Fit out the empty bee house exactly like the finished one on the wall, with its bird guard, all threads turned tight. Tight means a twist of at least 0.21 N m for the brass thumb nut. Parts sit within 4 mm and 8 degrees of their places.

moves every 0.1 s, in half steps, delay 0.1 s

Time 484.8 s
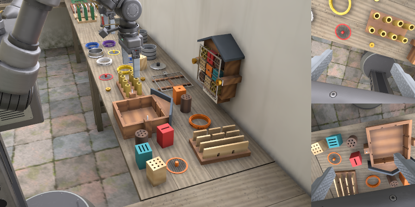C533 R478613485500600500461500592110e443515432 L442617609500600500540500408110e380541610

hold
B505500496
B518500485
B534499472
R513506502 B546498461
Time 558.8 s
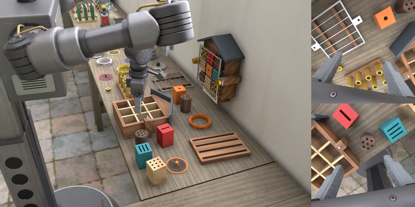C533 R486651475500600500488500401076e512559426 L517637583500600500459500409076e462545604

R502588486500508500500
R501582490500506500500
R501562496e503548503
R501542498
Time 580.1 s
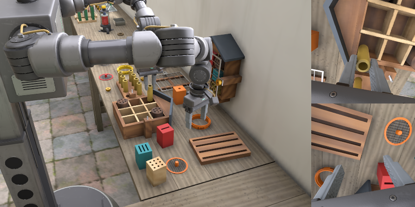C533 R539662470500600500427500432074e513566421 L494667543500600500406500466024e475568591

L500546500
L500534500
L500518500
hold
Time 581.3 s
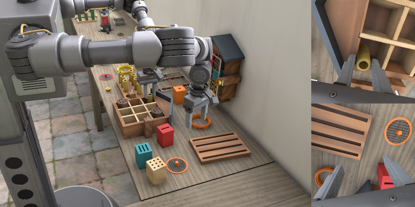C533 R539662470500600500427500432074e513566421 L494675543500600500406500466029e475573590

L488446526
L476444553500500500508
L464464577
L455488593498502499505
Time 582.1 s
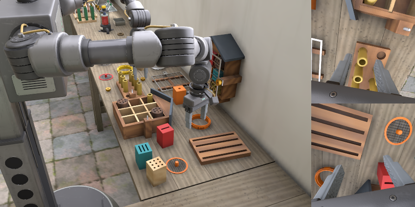C533 R539661470500600500427500432074e513566421 L480665571501600499406500467042e457564617

L490514518
hold
hold
L501500498
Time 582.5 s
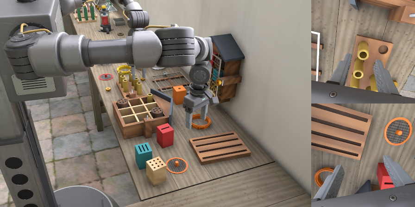C533 R539662470500600500427500432074e513566421 L479667573500600500406500467042e455565619

hold
L500500500
L500512500500500500494
L500532500
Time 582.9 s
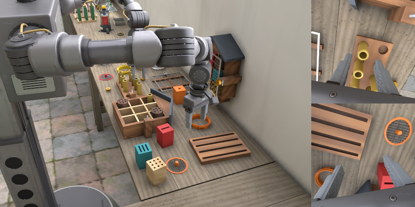C533 R539662470500600500427500432074e513566422 L479668573500600500406500467040e455566619

L500546500
L500550500
L500536500500500500500
L500516500
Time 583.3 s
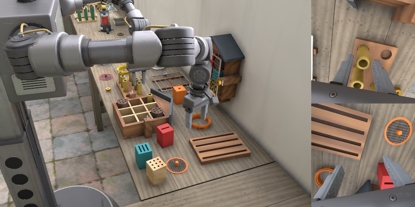C533 R539662470500600500427500432074e513566422 L479678573500600500406500467036e457573618

hold
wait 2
L500500500
L500500500500500500464
hold
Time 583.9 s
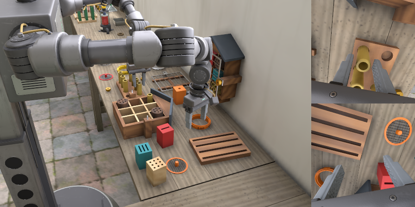C533 R539662470500600500427500432074e513566422 L479678573500600500406500467036e457573618

hold
hold
L500488500
L500466500
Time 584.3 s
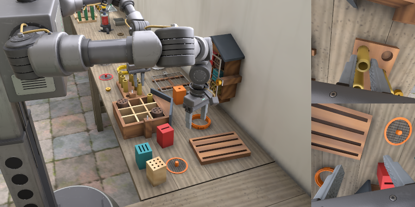C533 R539662470500600500427500432074e513566422 L479678573500600500406500467024e457573618

L500438500
L498410499e489430503
L503394490
L509394476
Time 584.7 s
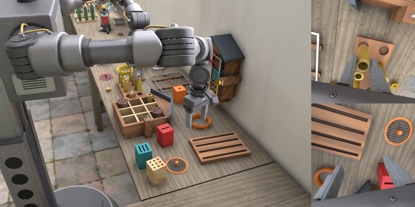C533 R539662470500600500427500432074e513566422 L480663573501600500406501467024e454560619

L521418450
L536458421
L546488401e565486415
L549498392e567492403
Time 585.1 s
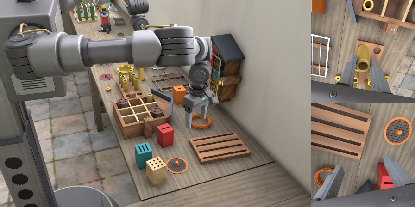C533 R539661470500600500427500432074e513566422 L485649561500600500406500467024e463552606

L548504397
L541512406
L530524430
L515536463
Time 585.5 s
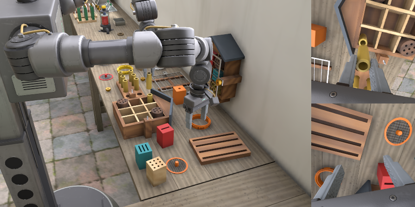C533 R539662470500600500427500432074e513566422 L495650540500600500406500467024e474554588

L506534487
hold
L499502502
hold
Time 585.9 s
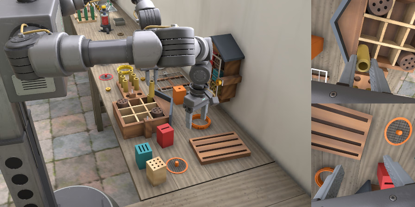C533 R539662470500600500427500432074e513566422 L496656537500600500406500467024e475558586

hold
L500510500
L499522502
L499536502
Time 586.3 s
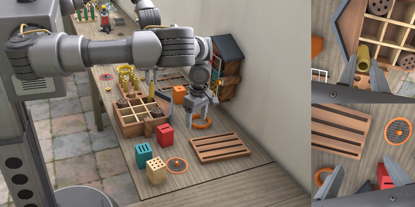C533 R539662470500600500427500432074e513566421 L496657536500600500406500467024e475560586

L500546500
L500560500e508538494
L500568500
L500562500
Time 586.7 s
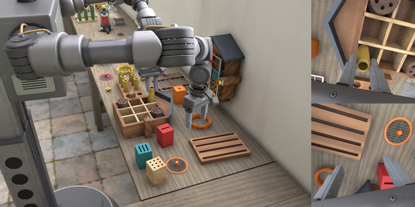C533 R539661470500600500427500432074e513566422 L496668537500600500406500467024e477568585

L498550499
L500526500
L500508500
hold
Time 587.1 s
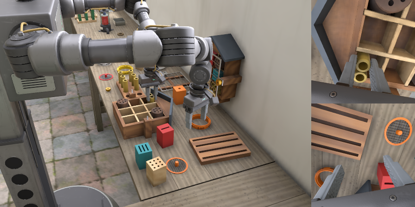C533 R539662470500600500427500432074e513566422 L496677537500600500406500467024e478573584

hold
L500498500500500500510
L500498500500500500505
hold
